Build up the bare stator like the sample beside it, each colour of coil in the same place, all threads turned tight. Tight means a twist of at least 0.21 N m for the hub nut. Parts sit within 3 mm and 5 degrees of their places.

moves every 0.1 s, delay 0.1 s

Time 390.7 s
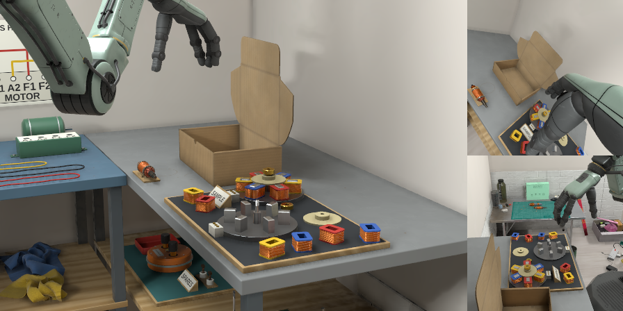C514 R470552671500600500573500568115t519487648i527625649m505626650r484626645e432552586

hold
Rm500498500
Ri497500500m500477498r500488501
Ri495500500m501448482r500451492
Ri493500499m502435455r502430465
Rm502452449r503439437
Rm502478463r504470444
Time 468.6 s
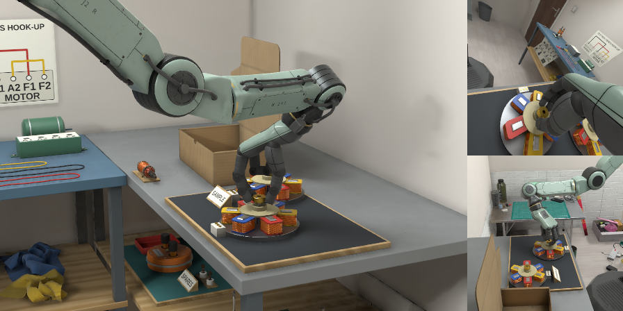C514 R513614619500600501408500540024t519534649i531577650m508578650r487549579e472547562

R500499500500485500500t500501500i500502500
Rt500504498i499499499m500499499
Rt501509497i499496499m500498498r500500496
Rt501506498i499497499
Rt501507499i500496500
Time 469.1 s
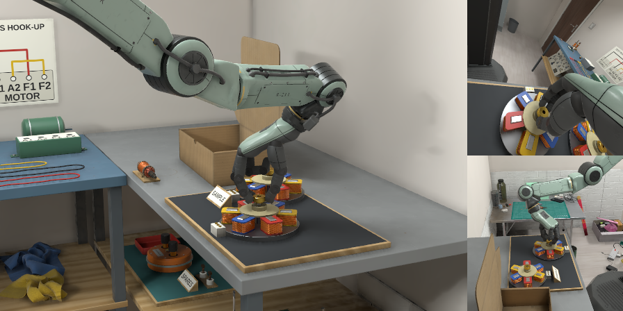C514 R513614619500600500403500523021t519536648i531576650m508576649r487549577e476540567

R499499500500507500500t501508498i499496499m500496499r500500497
R500499499500516500500r500500497
R500499499500526500500t501510498i499495499m500496499r500500497
R500499499500533500500t501511497i499494498m499495498r500501497
R500499499500538500500t502512497i499493498m499494498r500501497
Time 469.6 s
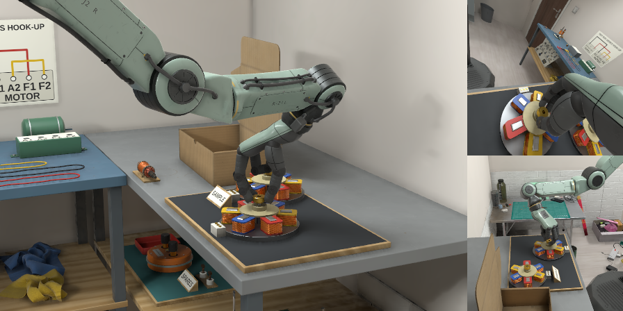C514 R513613619500600500414500550020t519537648i531576650m508576649r487549573e472547562

R499500500500540499500t502513497i499492498r500501497
R499500500500542499500t502513496m500494498r500501497
R500499500501542500500i499493498
R500500500501541500500t502514496r500501498
R500500500500540499500
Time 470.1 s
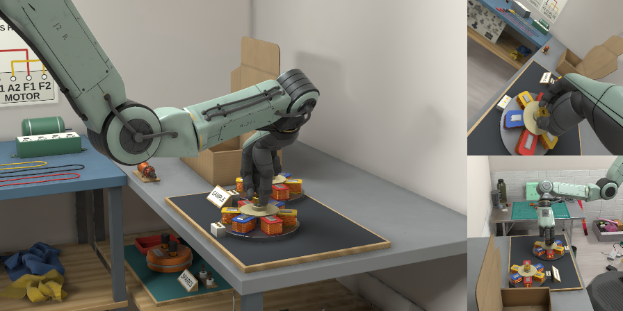C514 R513613619500600500473500596019t519537648i531575650m508575649r487551568e455564548

R500499500500538499500
R499499500500536500500
R500500500500534500500
R500500501500533499500
R500499500500532499500
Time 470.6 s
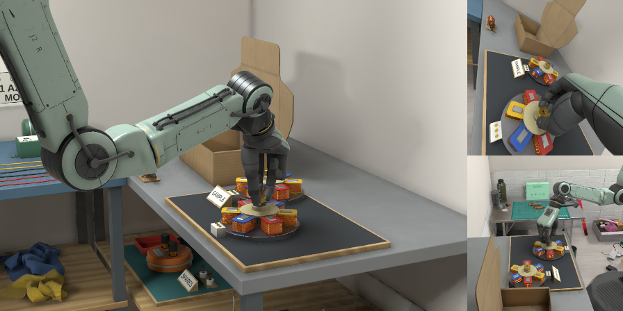C514 R513614619499600500542500591019t519537648i531575650m508575649r487551567e438572540

R500499500500531500500
R500500501500531500500
R500499501500530500500
R500499500500530500500
R500500501500531500500
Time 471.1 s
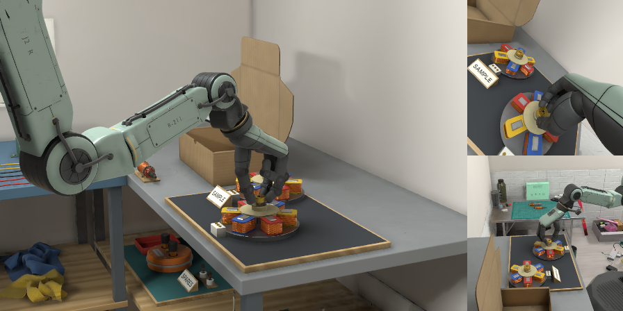C514 R513613619500600500585500552019t519537648i531575650m508575649r487551567e430574539

R500500501499532500500
R501500500499534500500
R501500500499535500500
R501500500499536500500
R501500500499538500500
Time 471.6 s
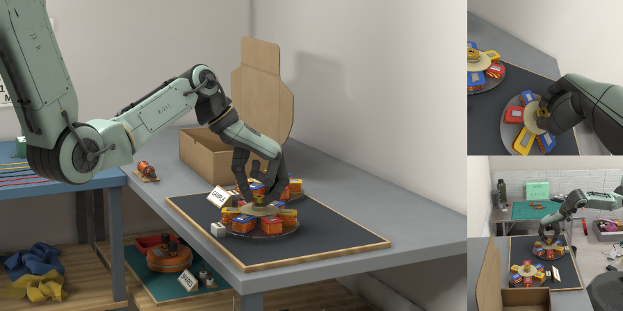C514 R512614619500600500600500492019t519537648i531575650m508574649r487551567e431572547

R501500500499540501500
R501500500499542501500
R501500500499540501500
R501499500499532501500
R501499499500519501500t502509498i499496499m500497499
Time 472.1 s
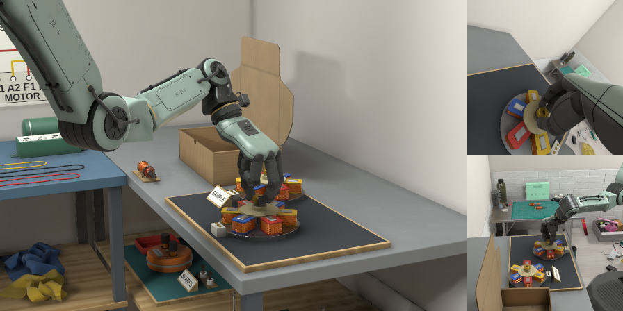C514 R513614619501600500568500427019t518536648i531575649m508575649r487551567e440563565

R501499499500500501500t501502500i500499500m500499500
R501499499500483501500t501500500i500501500m500501500
R500500499500469501500t501500500
R499501499499460501500t500500499i500502500m500501500
R499501499499458500500t499500499m500501500
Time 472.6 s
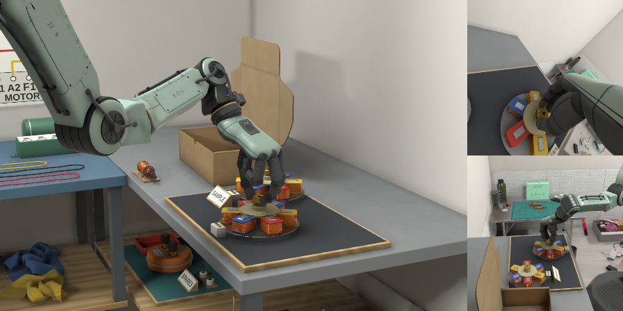C514 R513613619500600500583500444023t519534649i531576650m508576649r487551567e439564563

R500501499500460500500t499497499i500504500m500504500
R500501499501462500500t500495500i500505500m500506500r500499504
R499501499501463500500r500499506
R499501499500465500500i500503500r500499506
R499501499500466501500t501500500r500499507
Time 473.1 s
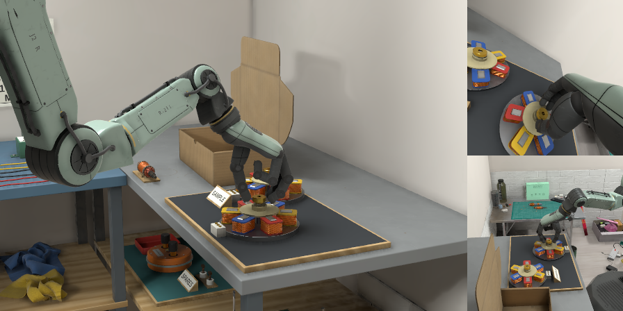C514 R513613619501600500599500514033t518529648i531581650m508582650r487550572e431573546

R500501499501467501500r500499506
R500501499501469500500r500499505
R500501499501469500500
R500501499500469501500
R500501500500469501500
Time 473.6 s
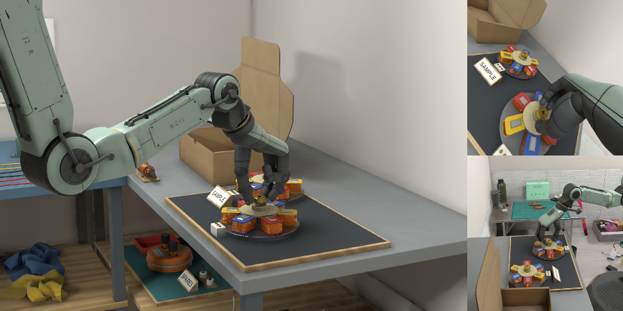C514 R513613619501600500573500568033t519530648i531582650m508582650r487549579e431574539

R500500500501469501500
R501500499501469501500
R500500499500468500500
R500500500500466500500
R500500500500464501500
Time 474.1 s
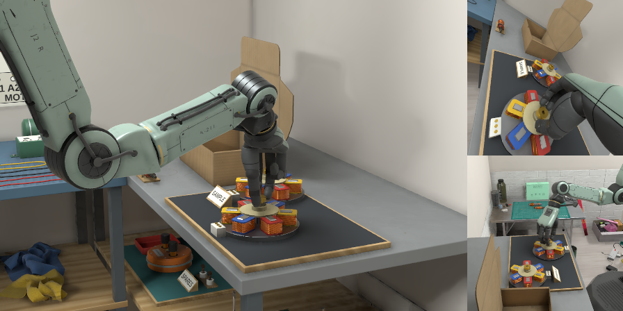C514 R513613619501600500521500598033t519530648i531582650m508582650r487549579e439572540

R501500500500462501500
R501500500500460501500
R500500500499459501500
R500500500499458501500
R500500500499458501500m500499500
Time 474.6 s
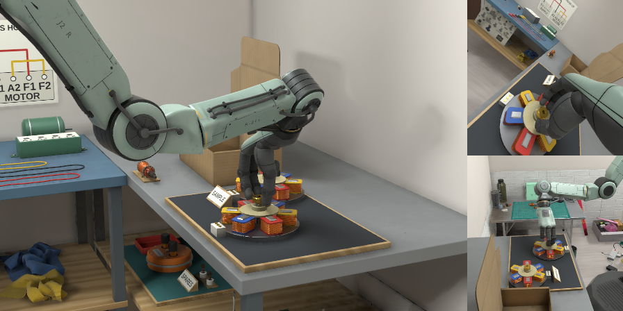C514 R513614619501600500449500586033t519530648i531582650m508582650r487549579e457562549

R500499500500460501500t500504500i500496500m500496500
R500499500500462500500t500507500i500493500
R500499500499467500500t500509500i500496500m500496500
R499499500499474500500t500503500i500496500m500496500
R500499500499484500500t500498500i500501500m500496500
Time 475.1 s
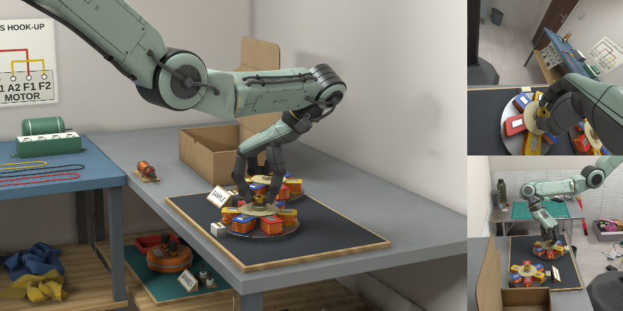C514 R513614619500600501405500533023t519536648i531577650m508578650r487549579e473545563

R500499500499493500500t500499500m501500500
R500499500t500506499i499498499m500499499r500500499
Rt501511498i499495499m500496498r500500496
R500500500t501506499i500497500m500497499
R500500500500506500500t501506499r500500496
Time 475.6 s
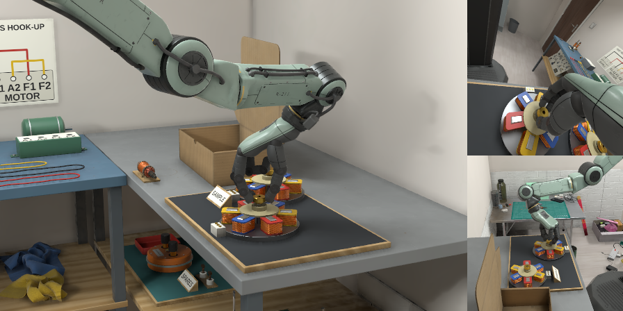C514 R513613619500600500403500523021t519537648i530576649m508577649r487549577e476540567

R499501500500515500500t501507498i500497499m500496499r500500497
R499501500501524500500t501508498i499496499r500500497
R499501500501531500500t501509497r500501497
R500501500500537500500t501512497i499495499m500495498r500501497
R500501500500540500500t501513496i499494498r500501497
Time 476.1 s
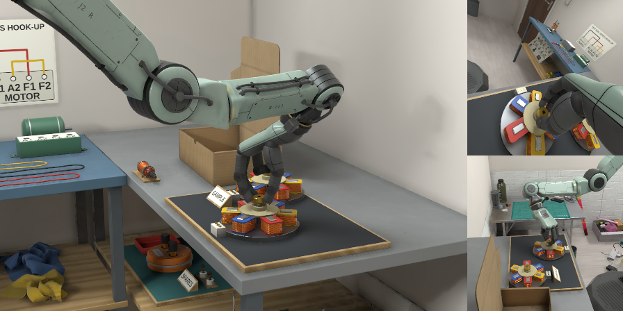C514 R513613619500600500419500559020t519537648i531576650m508576650r487549572e470550560

R500501500501542500500m500494498r500501497
R500501500501543500500t501514497i499493498m499493498
R500500500500543500500r500501498
R500501500500541499500
R500501501500539499500
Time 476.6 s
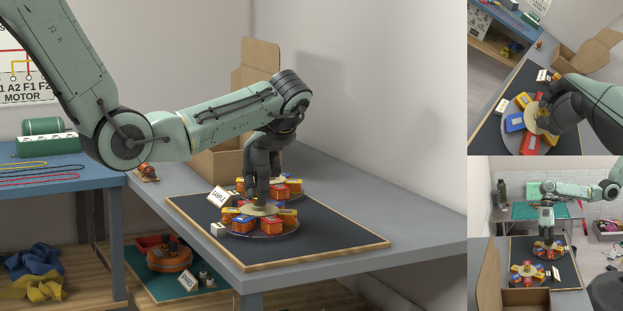C514 R513613618499600499486500599019t519537648i531576650m508576650r487551568e452566546

R500501501500536499500
R500501500500535499500
R500501500500534499500
R501501501500532499500
R501501500500531500500
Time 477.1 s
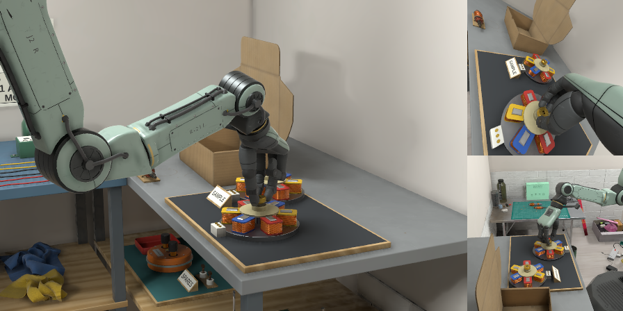C514 R512613619500600500550501586019t519537649i531575650m507576650r487551568e436573539

R501501500500531500500
R501501500500530499500
R500501500500530499500
R501501500500531500500
R501501500500531500500
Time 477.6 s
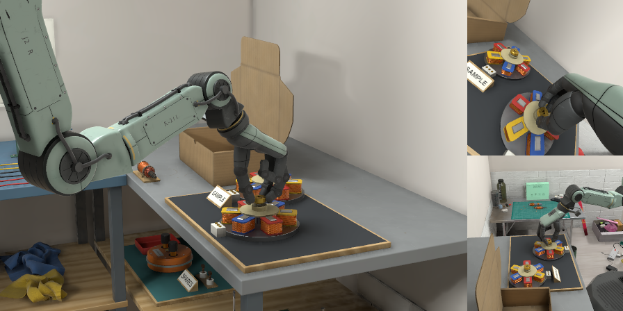C514 R512613619500600500590500544019t519537649i531575650m507575650r487551568e430574540

R501501500499532500500
R501501500499533500500
R501501500499535500500
R501501500499537500500
R501501500499539500500
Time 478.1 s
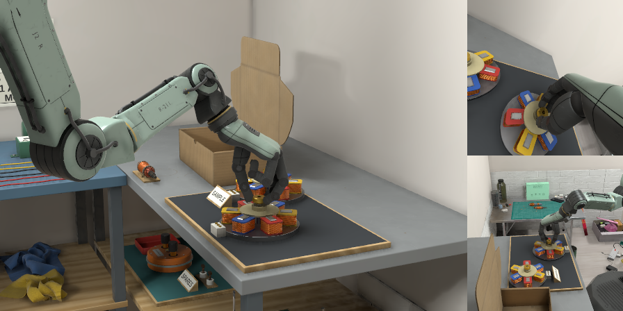C514 R512613619500600500598500482019t519537649i531575650m507575650r487551568e432571549

R501501500500541501500
R501501499500542501500
R501501499499535501500
R501501499499524501500t501512496i499495498m500496498r500501500
R500501499499506501500t501505499i500498500m500498500
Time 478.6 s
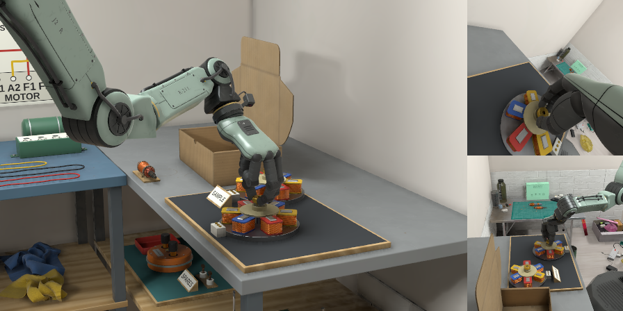C514 R513614619501600501564500423019t519537649i531574649m507575650r487551568e441562567

R500501499499487501500t501500500i500501500m500501500r500499500
R500501499500472501500t501500500r500499500
R500501499500462501500t499500500i500501500m500501500
R499501499500458501500t499500500i500502500m500501500
R499501499500459500500t499498500i500503500m500503500
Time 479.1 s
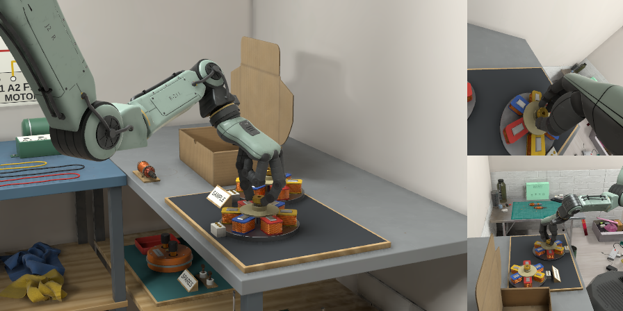C514 R513614619500600500592500460023t519534649i531576650m507576650r487551568e435568557

R500501499500460500500t500494499i500506500m500506500r500499503
R500500499501462500500r500499506
R500500500501464500500t500497499m501503500r500498509
R499500500501466500500
R499500500501468500500t500501500r500499506
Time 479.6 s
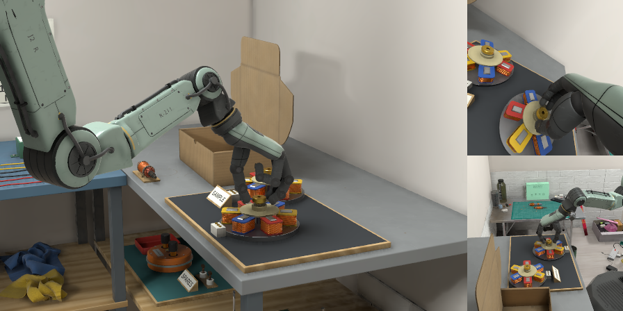C514 R513614619500600499597500522034t519529648i531582650m508582650r487549575e430573544

R500500500501468500500
R500500500501468500500
R500500499501469500500
R500500500501469500500
R501500500500469501500
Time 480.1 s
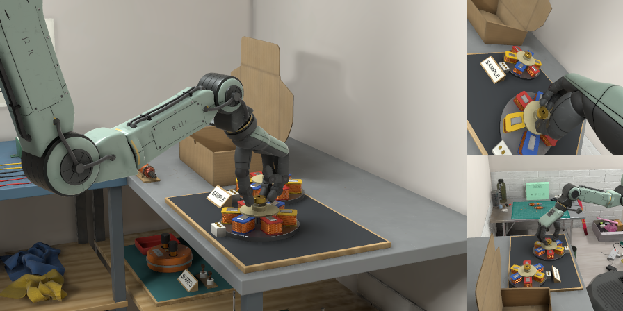C514 R513614619501600500568500573033t519529648i531582650m508582650r487548579e431574538

R501500500500469501500
R500499500501468500500
R500499500501466500500
R500500500500465501500
R501500500500463501500
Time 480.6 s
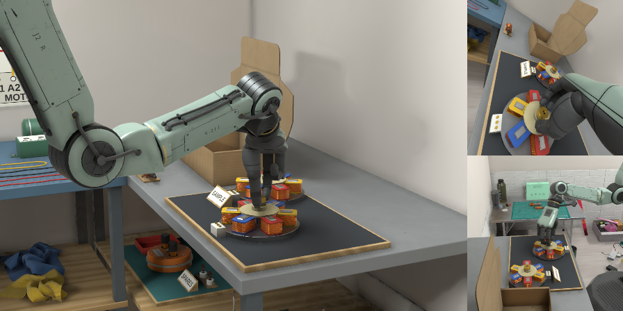C514 R513614619501600500513500599033t519530648i531582650m508582650r487548579e441571541

R501500500500461501500
R501499500500459501500
R500499500500458501500
R500499500499458500500
R500499501499459500500t500502500i500498500m500497500
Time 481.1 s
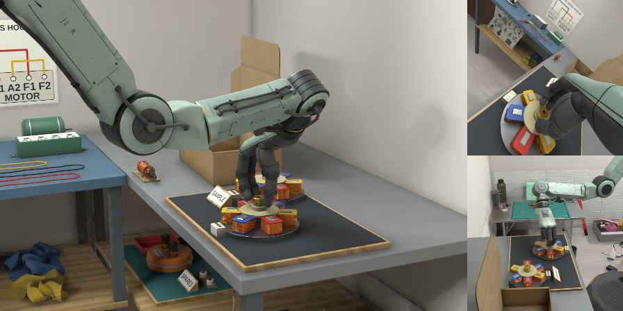C514 R513614619501600500434500575033t519530648i531582650m508582650r487548579e464557553

R500499501499461501500t500506500i500494500m500495500
R500499500500465501500t500509500i500496500m500495500
R500499500500471500500t500503500i500496500m500495500
R500499500499479500500t500499500i500496500m500495500
R500499500499490500500t500497500m499500500
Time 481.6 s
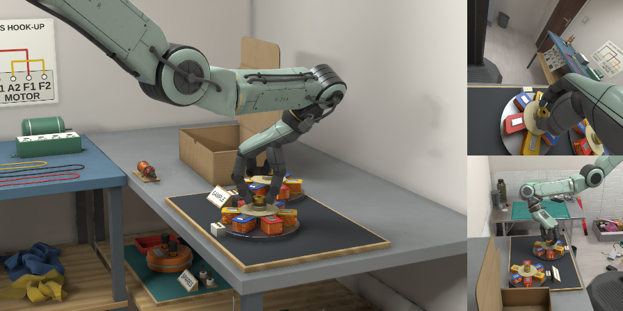C514 R513614619500600501404500528023t519535648i531577650m508577650r487548579e474543565

Rt500503500i499500500m500498499
Rt501510498i499498499m500496498r500501498
Rt501511498i499497499r500500496
R500500500500500500500t501508498
Rt501508498i499496499m500494498r500500497
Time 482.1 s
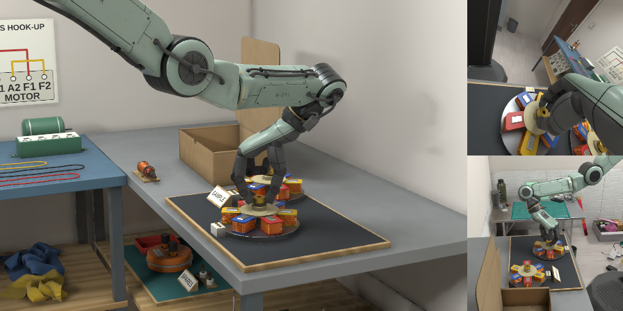C514 R513614619500600500403500523020t519536648i531576650m508576650r487548576e476540567

R499499500500506500500r500500497
R500499500500515500500t501509498i499495499r500500497
R500500499500525500500r500501497
R500500499500533500500r500501497
R500500499500537500500t501510498m499494498r500501497
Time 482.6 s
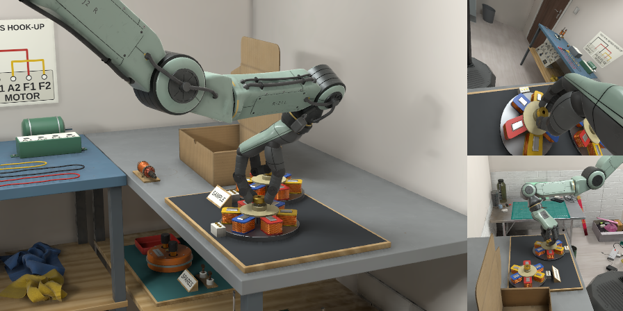C514 R513614619500600500413500549020t519536648i531575650m508576650r487549572e472546562

R500500500500540499500t502512497i499494498m499493497r500501497
R500500500501542499500t502513496m499492497
R500500500501542500500t502514496i499493498r500501498
R500500500501542500500r500502498
R500500500500540500500
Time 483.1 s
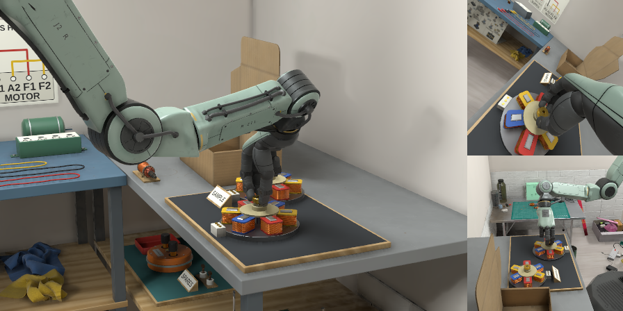C514 R513614619500600500472500596019t519537648i531575650m507574649r487551568e456564548

R499500500500538500500
R499500500500536499500
R500500500500534499500
R500500500500533500500
R500500500500532500500
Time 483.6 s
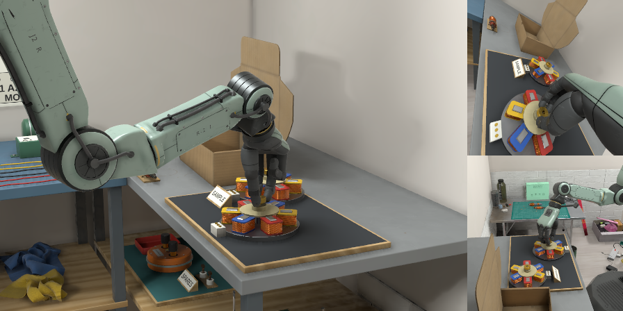C514 R513614619500600500540500591019t519537648i531575650m507574649r487552567e438572540

R500500500500531499500
R500500500500530499500
R500500500500530500500
R500500500500531500500
R500500501499531500500
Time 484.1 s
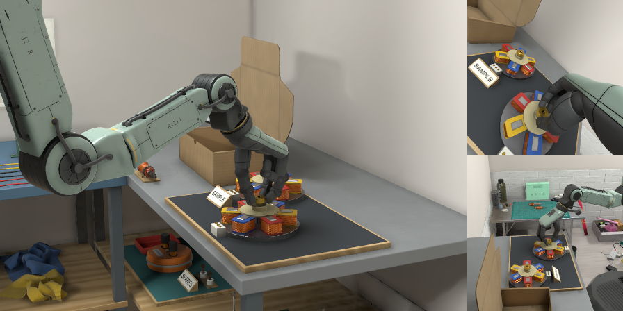C514 R513614619500600500584500554019t520537648i531575650m507574649r487552567e430574539

R500500501499531500500
R500500500500532500500
R500500500500534500500
R501500500499535500500
R501500500499537501500
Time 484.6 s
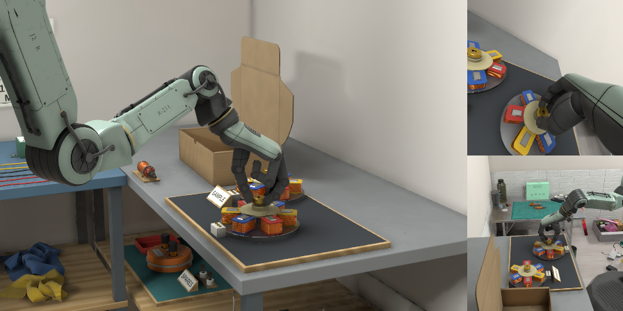C514 R512614619500600501600500494019t519536648i531575650m507574649r487552567e431572546

R501500500500540501500
R501500500499541501500t500514496m500495498
R501500500499541501500
R501500500499533500500
R500500500499522501500t501511497i499496498m500496498
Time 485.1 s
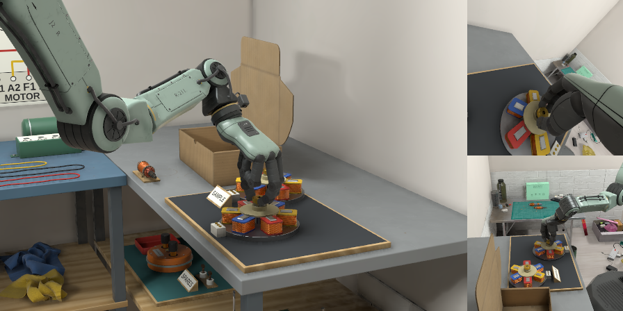C514 R513614619501600500570500428019t518536648i531574650m507574649r487552567e440564564

R500500499500504501500t501504499i500499499m500498499
R500500499500486501500t501499500i500501500m500499500
R500499499500471501500m500501500
R500500500500462500500t500499500i500501500
R500500500500459500500i500501500m500501500
